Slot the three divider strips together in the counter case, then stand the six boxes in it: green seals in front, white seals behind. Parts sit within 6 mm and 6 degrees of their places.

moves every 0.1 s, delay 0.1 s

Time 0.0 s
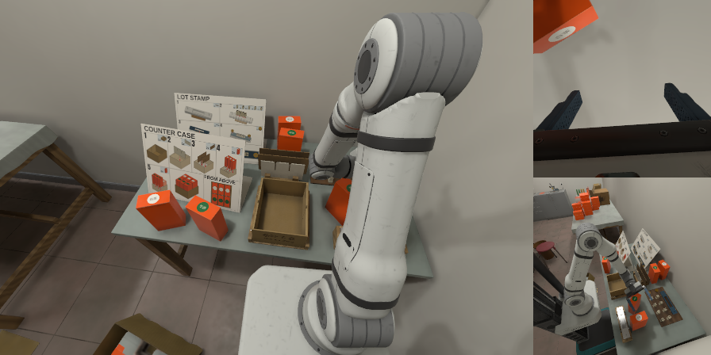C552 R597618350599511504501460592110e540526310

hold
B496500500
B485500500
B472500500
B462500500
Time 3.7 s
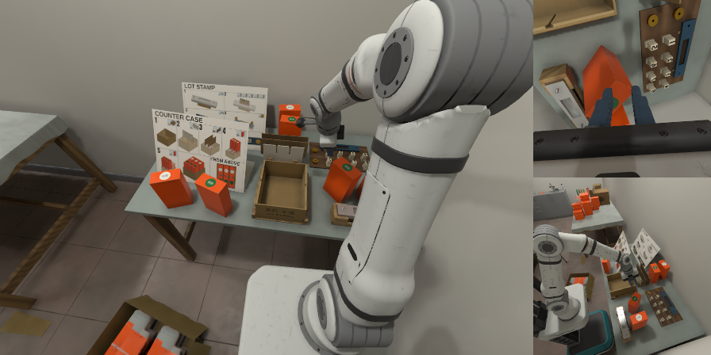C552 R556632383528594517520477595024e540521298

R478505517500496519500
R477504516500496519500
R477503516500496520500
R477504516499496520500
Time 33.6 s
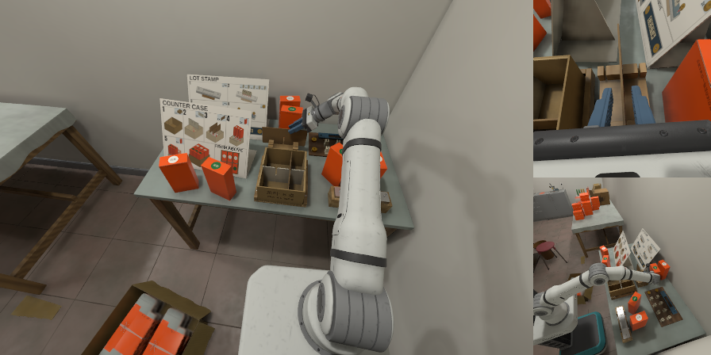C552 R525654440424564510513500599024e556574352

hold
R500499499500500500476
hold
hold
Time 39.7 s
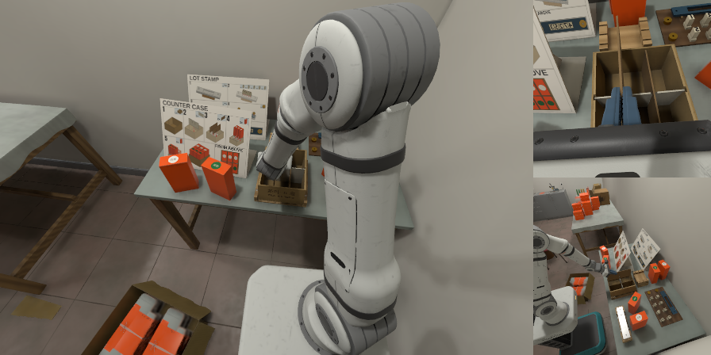C552 R509644385511567573599500485002e522523300

R500503500501500500500
hold
hold
hold
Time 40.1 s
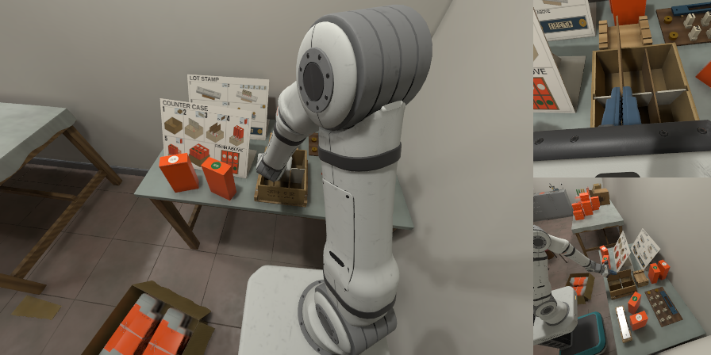C552 R509645385511567574599500485002e522524301

R500512501
R500525500501500500500
R499538500
R499541499501500500500
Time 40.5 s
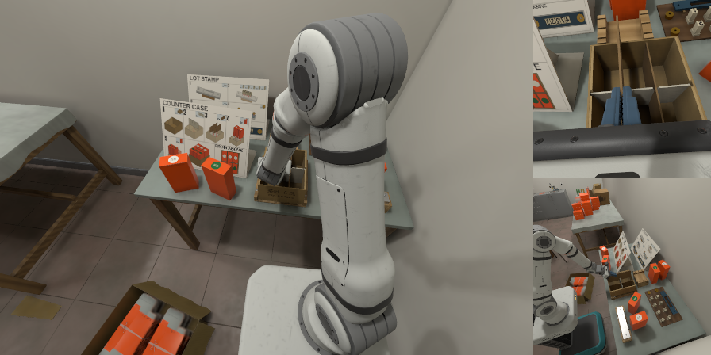C552 R509651385511566574599500485002e520526305

R500537500501500500500
R499530500
R500520499501500500500
R500513499
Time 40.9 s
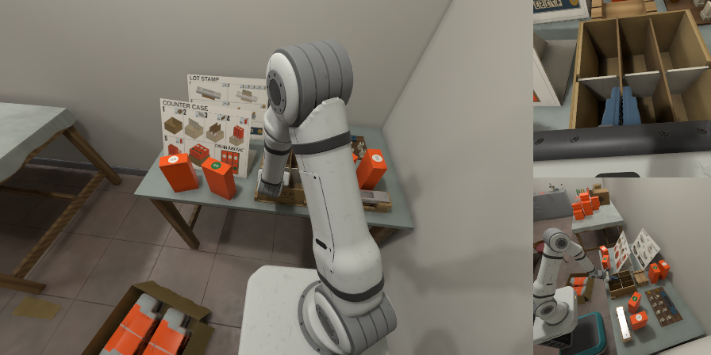C552 R509665384511566575599500485002e513536318

R500507499
R500507498499500500515
R500506498
R500506498499500500500
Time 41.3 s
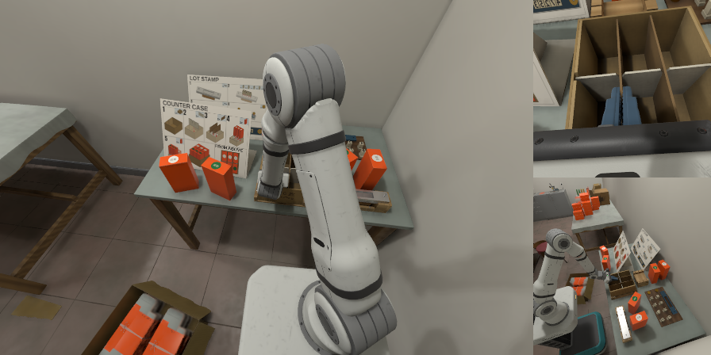C552 R509666385511564576599500485002e512538321

hold
hold
hold
hold
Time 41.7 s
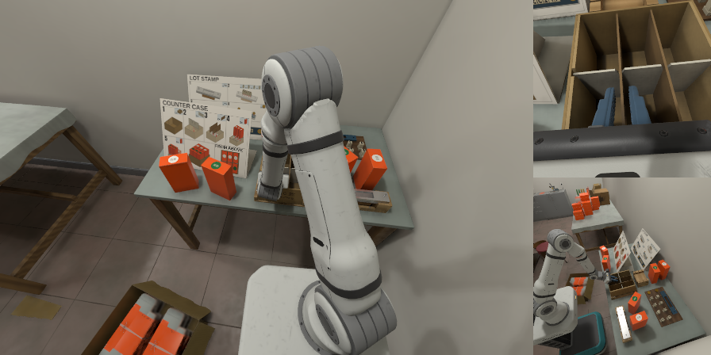C552 R509668384511565575599500485018e512539321

hold
R501488500
R502475501500500500540
R505462502498500500540
R508457505496500500540
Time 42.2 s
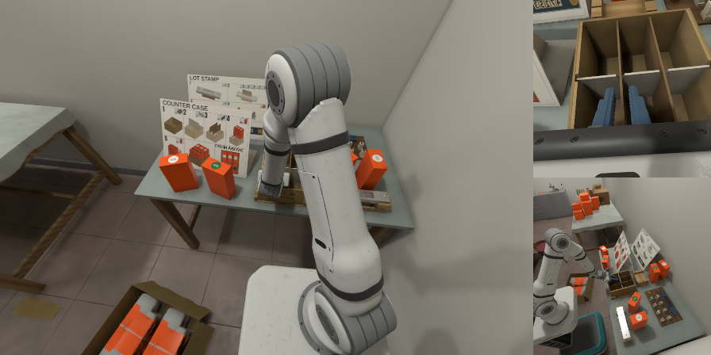C552 R509663385511565575599500485018e514535317

R513454510494500500540
R517457513494500501540
R517464513496499501540
R514472511498499500537
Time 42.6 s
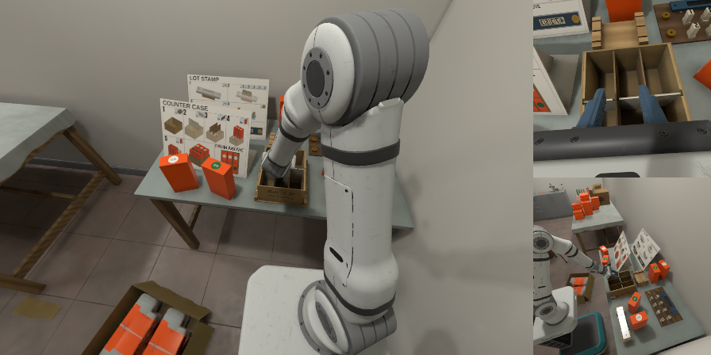C552 R514646388511570570599500485048e524524303

R507484506499500500500
hold
R501500500
hold
